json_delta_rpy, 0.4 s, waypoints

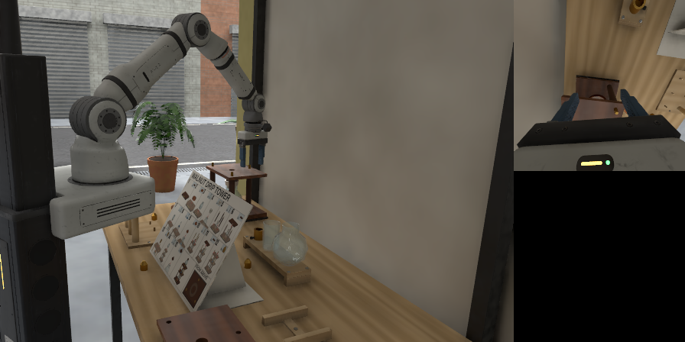R 667 -57 972, 1 0 -100, -97 22 -1, 78. Base. Camera -591 -984 1293, 79 57 -22, 59 -81 3

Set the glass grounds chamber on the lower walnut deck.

{"arm": {"position": {"x": -95.0, "y": -108.3, "z": -31.0}, "rotation": {"roll": -0.1, "pitch": 0.8, "yaw": 13.1}}, "base": {"forward": 0.2, "left": 0.0, "turn_left": 0.0}}
